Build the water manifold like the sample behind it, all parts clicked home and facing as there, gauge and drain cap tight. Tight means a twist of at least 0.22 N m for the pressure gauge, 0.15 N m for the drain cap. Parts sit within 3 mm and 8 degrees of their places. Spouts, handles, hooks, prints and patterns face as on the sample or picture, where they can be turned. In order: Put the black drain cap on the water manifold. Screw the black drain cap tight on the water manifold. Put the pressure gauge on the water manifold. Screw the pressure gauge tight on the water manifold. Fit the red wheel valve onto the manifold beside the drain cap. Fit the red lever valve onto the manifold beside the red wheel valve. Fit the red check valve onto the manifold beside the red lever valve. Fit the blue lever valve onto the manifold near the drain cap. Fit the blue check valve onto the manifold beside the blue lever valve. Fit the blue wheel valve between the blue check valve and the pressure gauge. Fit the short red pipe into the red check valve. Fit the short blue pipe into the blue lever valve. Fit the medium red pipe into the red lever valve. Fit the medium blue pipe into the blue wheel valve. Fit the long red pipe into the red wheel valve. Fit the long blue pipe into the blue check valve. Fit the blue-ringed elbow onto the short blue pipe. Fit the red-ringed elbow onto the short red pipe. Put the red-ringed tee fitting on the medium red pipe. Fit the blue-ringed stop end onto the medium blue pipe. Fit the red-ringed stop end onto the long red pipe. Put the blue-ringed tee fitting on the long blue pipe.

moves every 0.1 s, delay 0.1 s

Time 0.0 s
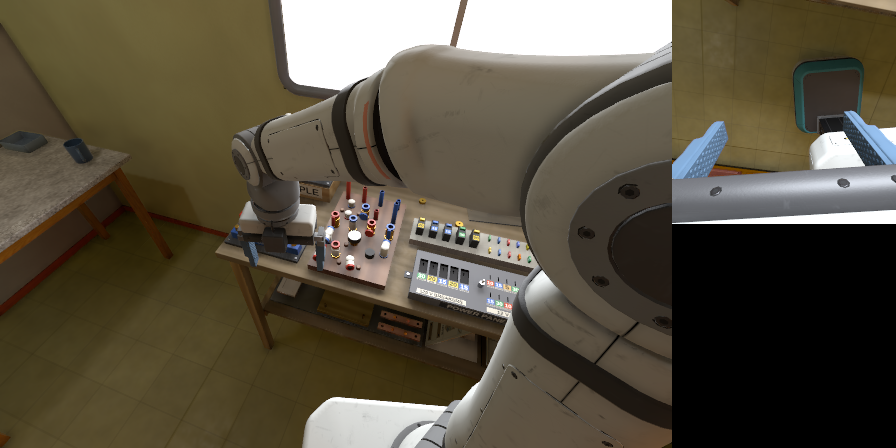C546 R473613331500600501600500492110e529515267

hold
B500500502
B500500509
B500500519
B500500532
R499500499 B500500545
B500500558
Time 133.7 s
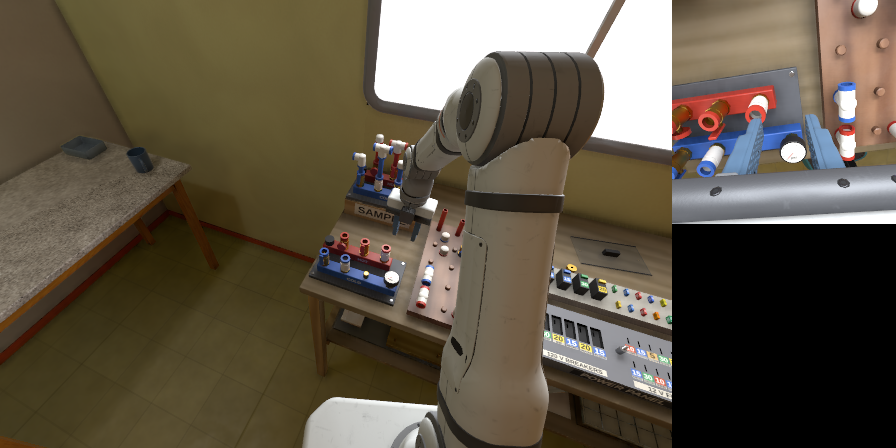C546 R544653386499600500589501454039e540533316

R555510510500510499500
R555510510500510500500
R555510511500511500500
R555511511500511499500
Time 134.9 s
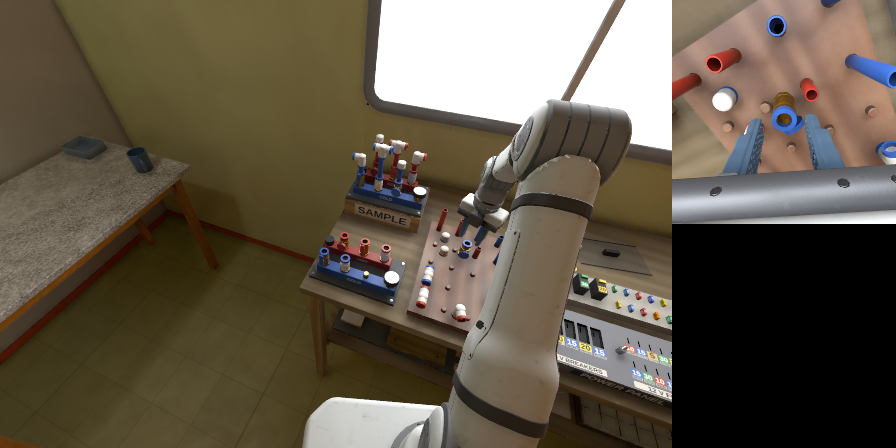C546 R593667395500600500569500428039e565550328

hold
hold
R500506499
R500515499
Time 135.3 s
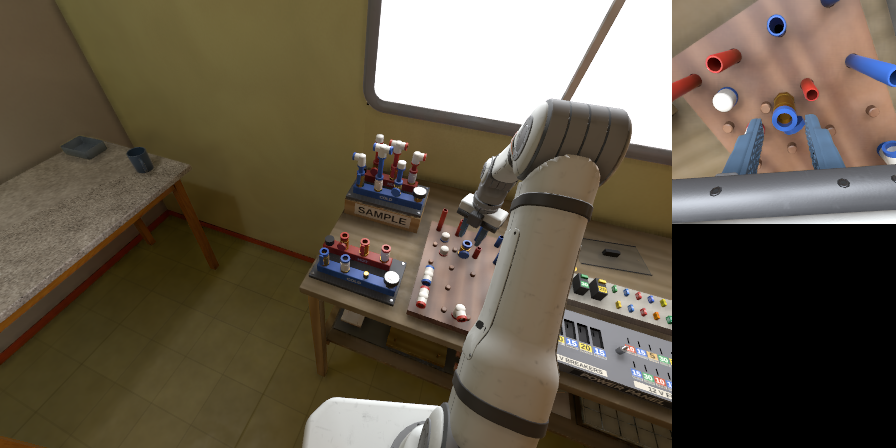C546 R593668395500600500569500428039e565550328

R500525499
R500530500
R500527500
R500520500
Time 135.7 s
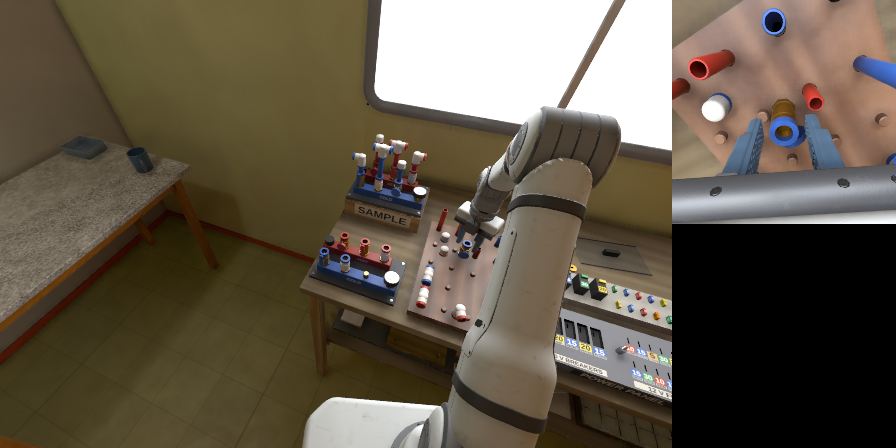C546 R593676395500600500569500428039e567554331

R500510500
hold
hold
R500499500500500500461
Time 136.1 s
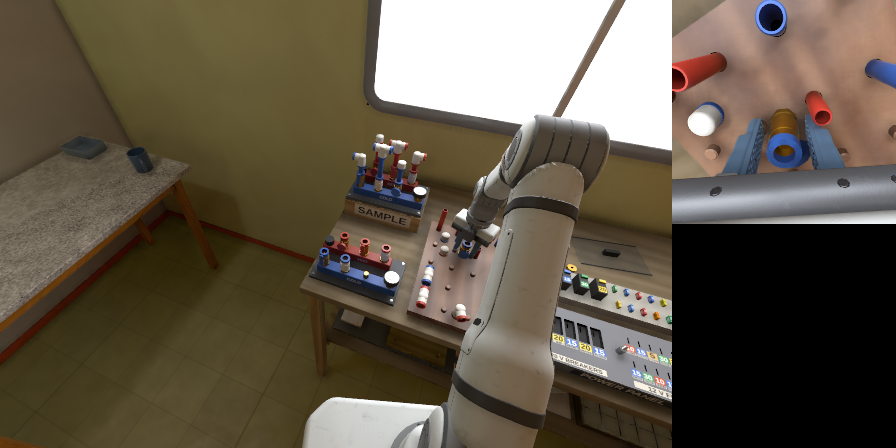C546 R593682395500600500569500428039e568557334

hold
hold
hold
hold
hold
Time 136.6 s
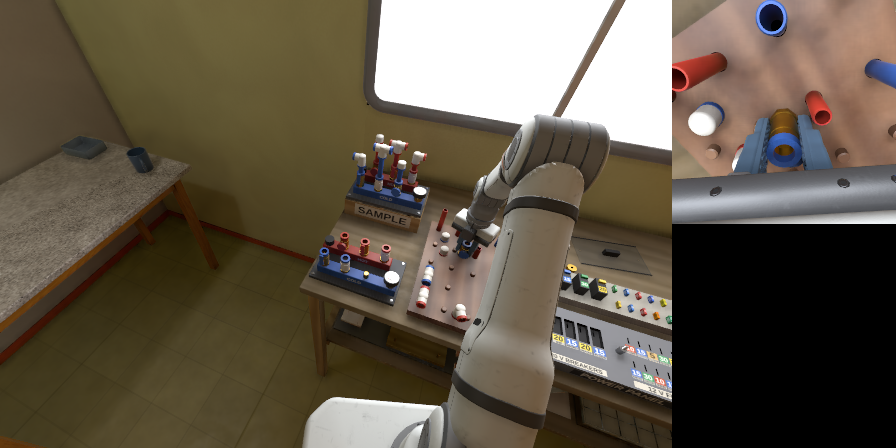C546 R593681395500600500569500428025e568557334

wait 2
R500491500
R497480499
R486469496
R472465491
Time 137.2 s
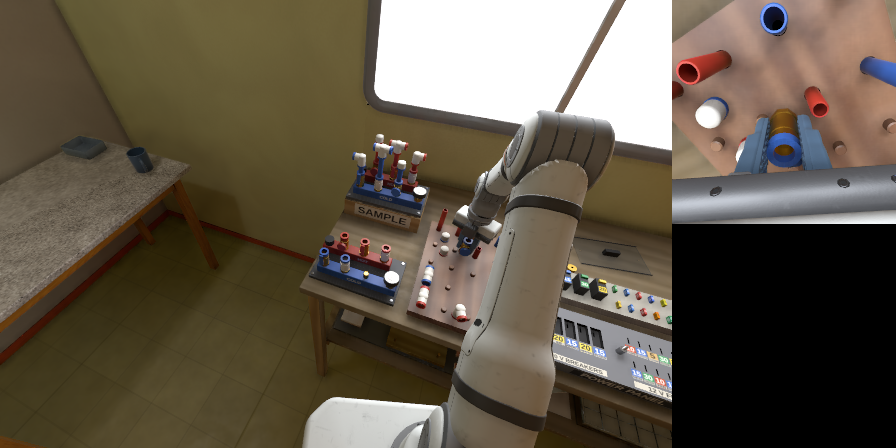C546 R592677395500600500569500428025e567555332

R458470487
R449477484
R445485483
R444489482
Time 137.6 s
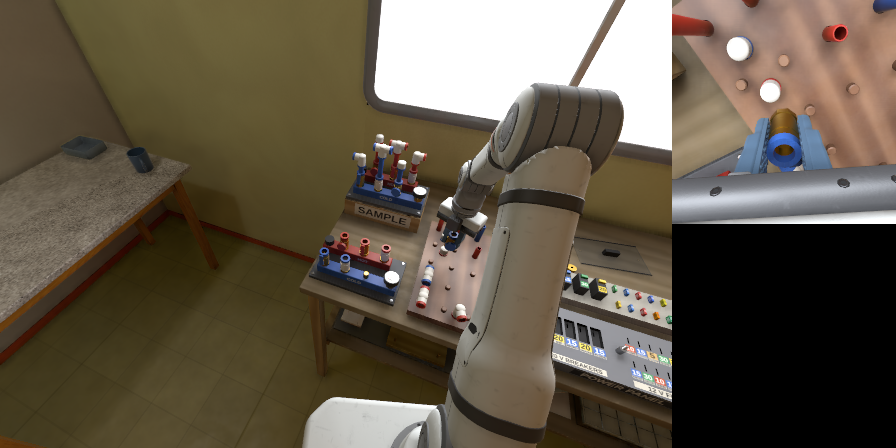C546 R575666389501600500569500428025e557544325

R443491482
R443491482
R443492483
R443494483
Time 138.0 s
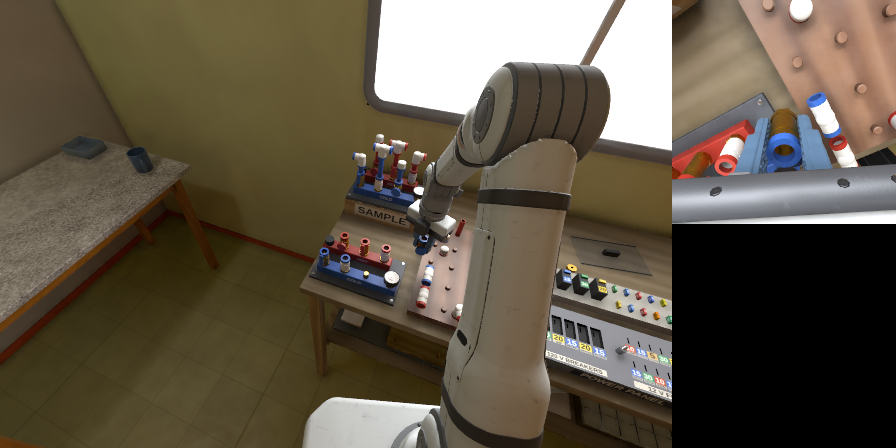C546 R552662382501600500569500428025e545536320

R443497483
R444501483
R446508483
R450516485
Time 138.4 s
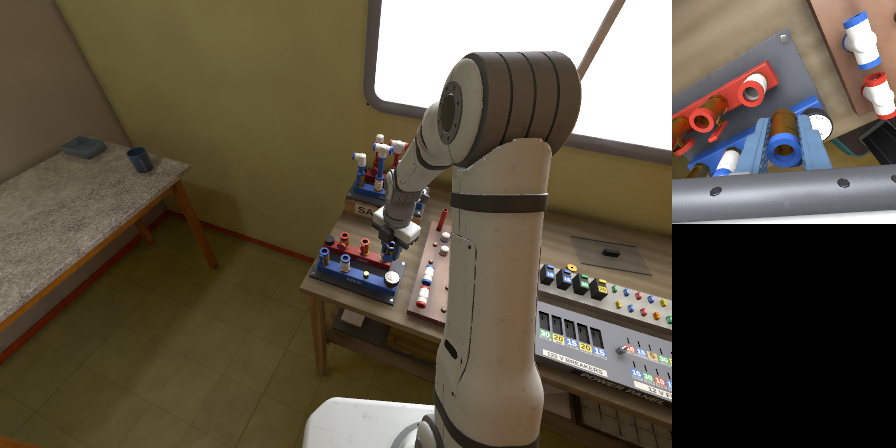C546 R529662375500600500569500428025e534533315

R465522490
R482524494
R495516498
hold
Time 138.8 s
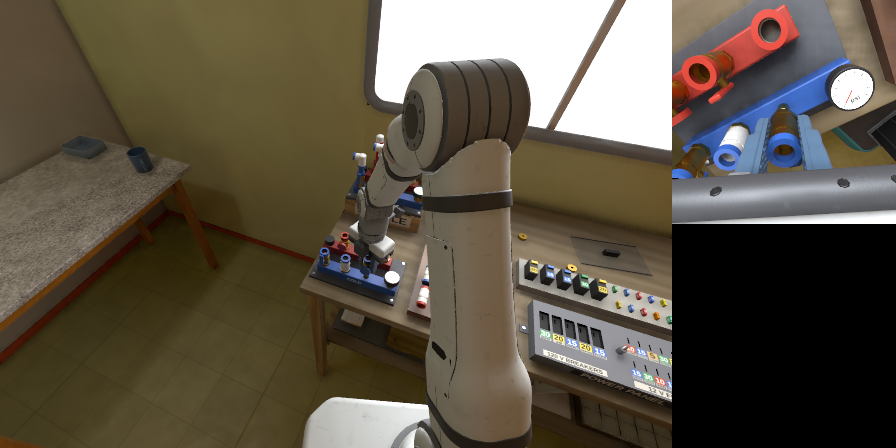C546 R517671371500600500569500428025e526535318

hold
hold
hold
R500501500
R500504500
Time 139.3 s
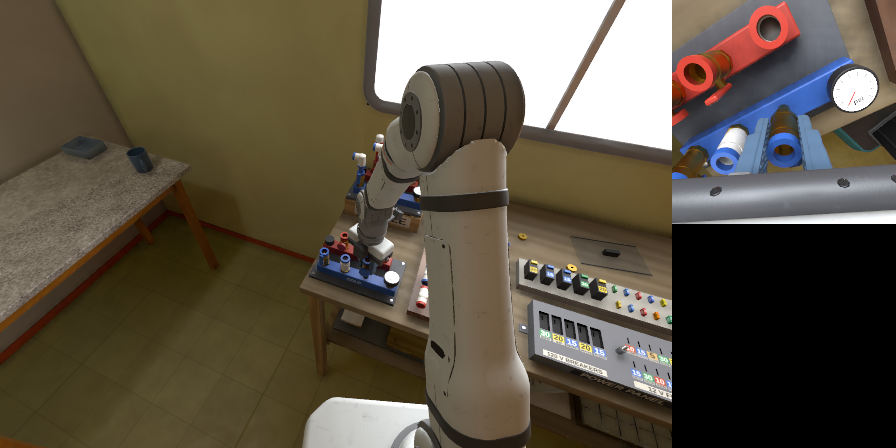C546 R517671371500600500569500428025e526536319

R501506500
R501507500
R500507500
R500507500
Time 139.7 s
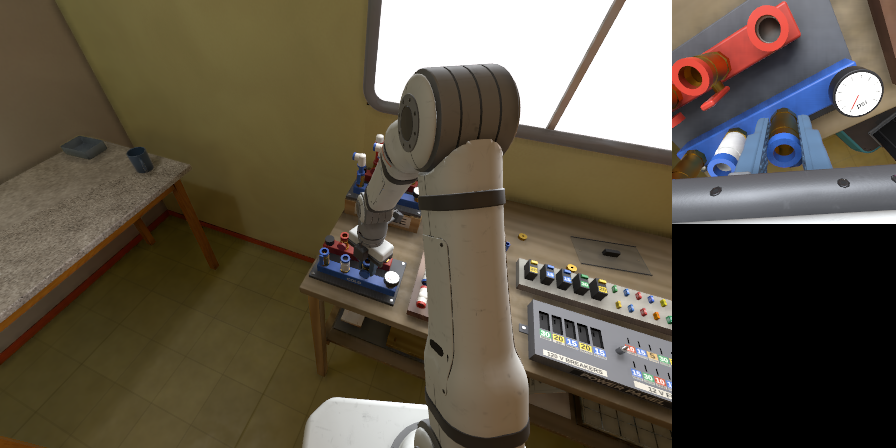C546 R517673372500600500569500428025e526537320

R500506500
R500506500
R500507500
R500507500
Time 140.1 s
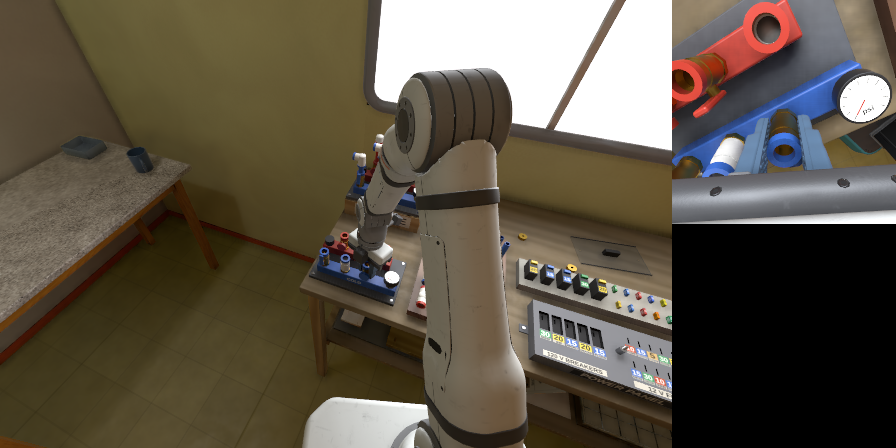C546 R517676372500600500569500428025e525539322

R500508500
R500511500
R500513500
R500514500
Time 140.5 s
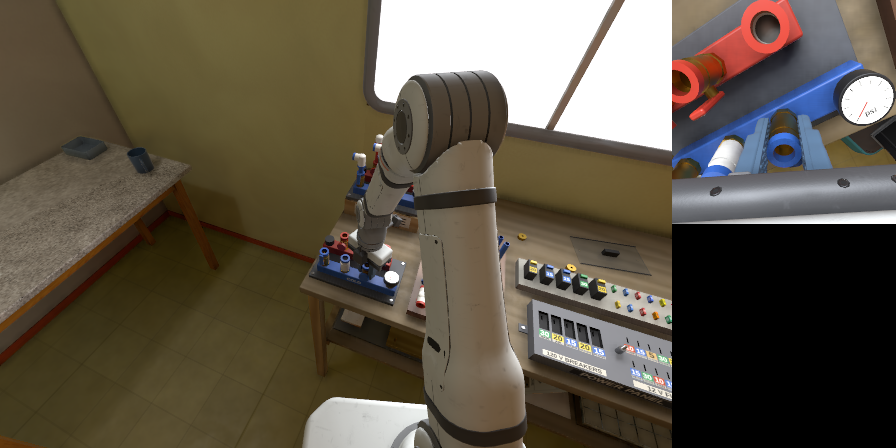C546 R517677372500600500569500428025e525540324

R500515500
R500516500
hold
R500517500
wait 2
R500509500
R500503500
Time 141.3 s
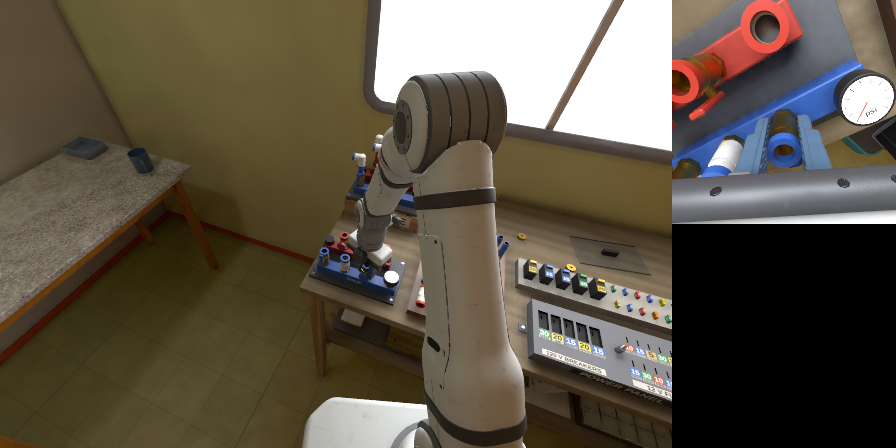C546 R517677373500600501569501428025e525540325

R500499500
R500497500
hold
hold
